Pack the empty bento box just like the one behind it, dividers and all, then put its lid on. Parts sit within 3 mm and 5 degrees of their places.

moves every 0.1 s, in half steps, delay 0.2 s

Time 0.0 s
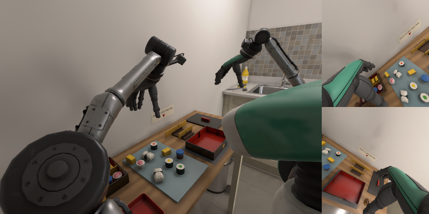C520 R579538426499600500434499575096t515488623i521606624m504606625r487607622l472604602e645554388 L486549376500600499566499425096t515512623i521394624m504394625r487393622l472396602e471535286

hold
Rm500498500
Ri498500500m500481499r500489501l500498501
Ri496500500m500456485r500458494l502476507
Ri495500500m502445462r502437467l506446496
Rm502460457r503450448l507439468
Ri498500500m502483469l505462455
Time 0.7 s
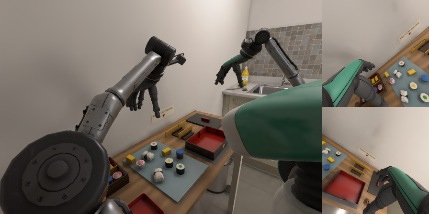C520 R579538426499600500434499575085t515488623i518605624m504572617r487576620l473588608e645554388 L486549376500600499566499425096t515512623i521394624m504394625r487393622l472396602e471535286

Rl501489465
Rm500499494l500500486
Ri500499500m500500496r500501495l500501494
R485512495500492500500t500506501i500494501 L499482498
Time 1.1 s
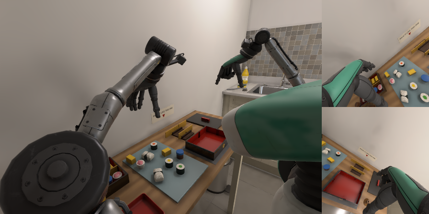C520 R579538426499600500434499575072t515488623i515605624m506544578r490539571l478538564e645554388 L486549376500600499566499425096t515512623i521394624m504394625r487393622l472396602e471535286

R462530490500480500500t500511501i500489501 L495456493
R443548484500468500500t500512501i500486501 L480438480
R432556482500462500500t500513500i500486500 L459436462
R427560480500458500500t500512500i500487500 L437454444
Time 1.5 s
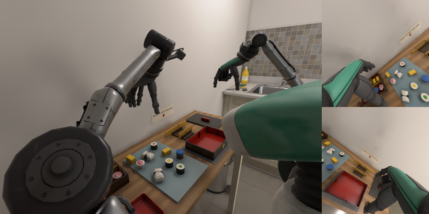C520 R576541425499600500430499571062t515494624i516598625m506544575r490540567l478539560e645555388 L485545375500600499566499425096t515512623i521394624m504394625r487393622l472396602e472533286

R424560479500458500500t500512500i500494500 L425476434
R424560479498458501500t500506500i500495500 L421494429
R424560479498460501500t500504500 L421498429
R427560480499460503500t500503500i500495500m500500499r500500499l500501499e481502511 L422500431
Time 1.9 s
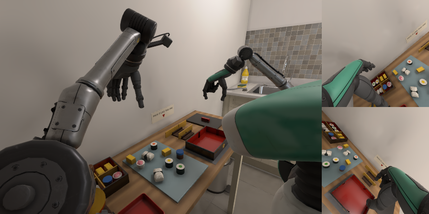C520 R560554421500600500411500546037t515511624i516582625m506544575r490540566l478539560e644558390 L472535363501600499566499425096t515512623i521394624m504394625r487393622l472396602e469532278

R429560479501460502500t501513499i501486499m500500497r500500497l501501498 L422500431
R429560479501458502500t500501500i500499500m501500500r500499500l501500500 L423500428501500502500
R427560480500458500500i499504500m500500501r500500501l500500501 L421498429
R426560482498460501500 L421498429e486520443
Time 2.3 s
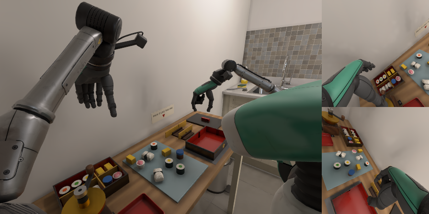C520 R547565417500600500403500522028t515516624i516575625m506544573r490540565l479539559e639559393 L458536351501600499566499425096t515512623i521394624m504394625r487393622l472396602e462538266

R427560482498460501500 L422498431e491518446
R427560480501460502500 L429498434
R427560480501460502500i500501500 L439500443
R427560480501460502500 L459500462
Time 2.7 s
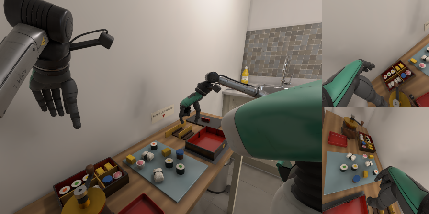C520 R530579413500600499401500490032t515514624i515579625m506544574r490540566l478539560e630559397 L441535335500600500566500425096t515512623i521394624m504394625r487393622l472396602e459542254

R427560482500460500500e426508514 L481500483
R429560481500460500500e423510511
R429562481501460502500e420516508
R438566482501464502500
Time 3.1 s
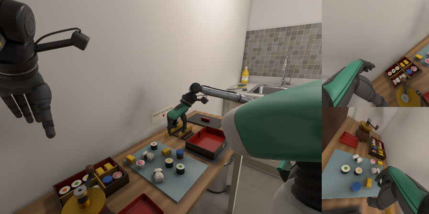C520 R514591409501600500408501462033t515514624i515580625m506544574r490540566l478539560e616562401 L433535328500600500566500425096t515512623i521394624m504394625r487393622l472396602e458545249

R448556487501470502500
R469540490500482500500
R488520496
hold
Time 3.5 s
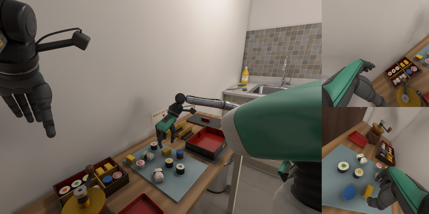C520 R502603406500600500419500441033t515514624i515580625m506544574r490540566l478539560e600566402 L433536328500600500566500425096t515512623i521394624m504394625r487393622l472396602e458545249

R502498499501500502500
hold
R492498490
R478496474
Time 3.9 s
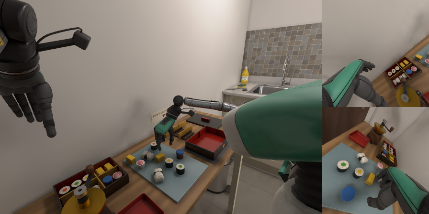C520 R502605405500600500420500440033t515514624i515580625m506544574r490540566l478539560e598567402 L434535328500600500566500425096t515512623i521394624m504394625r487393622l472396602e458545249

R469494460
R467492457e475486494
R476494468
hold
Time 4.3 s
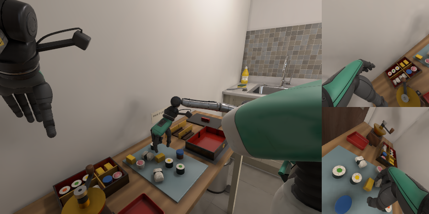C520 R497604400500600500420500440033t515514624i515580625m506544574r490540566l478539560e596567402 L434535328500600500566500425096t515512623i521394624m504394625r487393622l472396602e458545249

hold
hold
R500502500
R499518496
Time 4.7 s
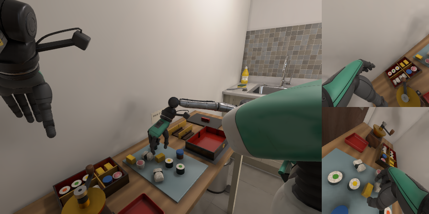C520 R495604397500600500420500440033t515514624i515580625m506544574r490540566l478539560e593565401 L434536328500600500566500425096t515512623i521394624m504394625r487393622l472396602e458545249

R501536496498500501500
R501542497
R500534500
R500520500
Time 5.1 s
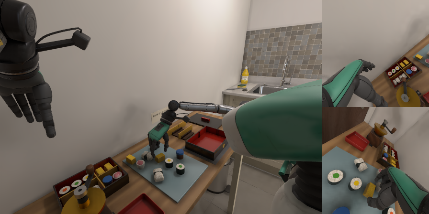C520 R495608396500600499420499440033t515514624i515580625m506544574r490540566l478539560e594567401 L434535328500600500566500425096t515512623i521394624m504394625r487393622l472396602e458544249

hold
hold
hold
hold
Rt500503500i500497500
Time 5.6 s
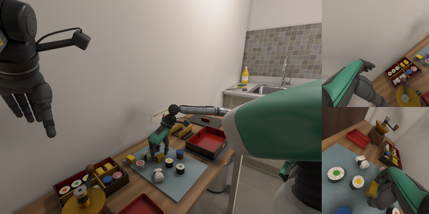C520 R494612397500600499420499440033t515514624i515580625m506544574r490540566l478539560e594569401 L434535328500600500566500425096t515512623i521394624m504394625r487393622l472396602e458544249

Rt500505500i500495500
Rt500505500
Rt500504500i500495500
Rt500504500i500495500
Rt500504500
Rt500502500i500498500m500500499r500500499l501500499
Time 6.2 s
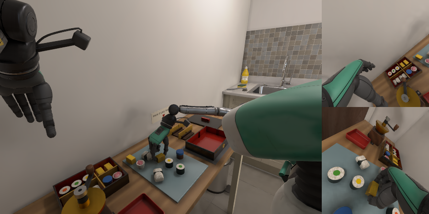C520 R494612397500600499420499440026t515518624i515576625m506544574r490540566l478539560e594569401 L434535328500600500566500425096t515512623i521394624m504394625r487393622l472396602e458544249

Rt500503499i500497499m500500497r500500497l501500498
R500496500t500505499i500495499l500500497
R503472501m500500497r500500497
R510444505500502500500m500500497l500500498
R527432516500514500500i501496500r500501498l500501498e528466501
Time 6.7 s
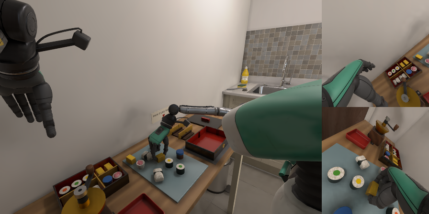C520 R495612397500600499420499440023t515520624i515573625m506544571r490540564l479539557e594569401 L434535328500600500566500425096t515512623i521394624m504394625r487393622l472396602e458545249

R544442529500526500500
R559462538500534500500
R567482544500536500500
R570494545499538498500
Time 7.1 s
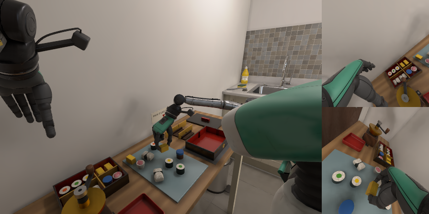C520 R499601400499600499415499447023t515520624i515573625m506544569r490541561l478540555e600564402 L433536328500600500566500425096t515512623i521394624m504394625r487393622l472396602e458545249

R570498545499538498500e578496493
R569500543502538499500
R571498544502538499500
R571498544500536500500
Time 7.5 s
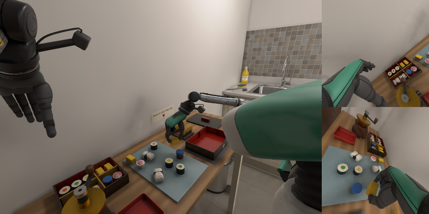C520 R515598410500600499403499475023t515520624i515573625m506544569r490541561l478540555e616564401 L434536328500600500566500425096t515512623i521394624m504394625r487393622l472396602e458545249

R570498545499536498500
R570500545499538498500
R570498545501538497500
R570498545502538499500
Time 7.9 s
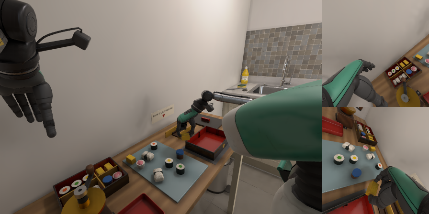C520 R529598419500600500400500501023t515520624i515573625m506544569r490541561l478540555e630565398 L434535328500600500566500425096t515512623i521394624m504394625r487393622l472396602e458545249

R569498543502536499500
R570500545500536500500
R570500545499538498500
R570500545499538498500
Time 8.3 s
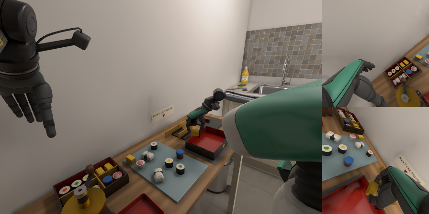C520 R543598428500600500404500527023t515520624i515573625m506544569r490541561l478540555e642568394 L434535328500600500566500425096t515512623i521394624m504394625r487393622l472396602e458545249

R569500543499538498500
R570500545500536500500
R569502543502536499500
R563506539502530499500
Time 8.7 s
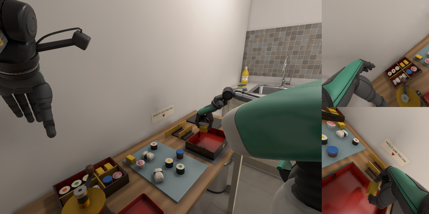C520 R557599437500600499414500552023t515520624i515573625m506544569r490541561l478540555e650571389 L434535328500600500566500425096t515512623i521394624m504394625r487393622l472396602e458545249

R550510533501522497500
R530508519499512498500
R511504507
hold
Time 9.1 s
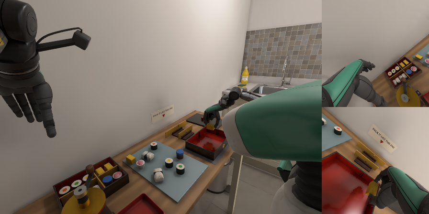C520 R569600445500600500426500567023t515520624i515573625m506544569r490541561l478540555e655573385 L434535328500600500566500425096t515512623i521394624m504394625r487393622l472396602e458545249

R500498500502500499500
hold
Rt501504500
R500504500
